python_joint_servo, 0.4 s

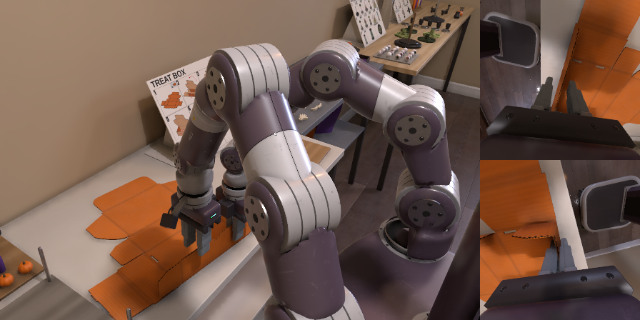R joints -19 22 35 93 0 30 -70, 418 -65 843, 0 0 -100, -100 1 0, 7. L joints -19 28 5 114 1 32 -68, 411 68 901, 1 -1 -100, 100 6 1, 30. Torso joints 655. Base. Camera -73 502 1526, 55 -64 -53, -74 -67 4
right.servo_j([-0.337, 0.383, 0.606, 1.625, -0.007, 0.524, -1.220])
right.gripper.move(0.007)
left.servo_j([-0.328, 0.488, 0.086, 1.988, 0.013, 0.565, -1.191])
left.gripper.move(0.030)
torso.move(0.655)
base.move(0.000, 0.000, 0.000)

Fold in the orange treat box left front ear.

right.servo_j([-0.336, 0.387, 0.605, 1.622, -0.003, 0.529, -1.225])
right.gripper.move(0.000)
left.servo_j([-0.226, 0.398, 0.094, 2.057, 0.115, 0.564, -0.848])
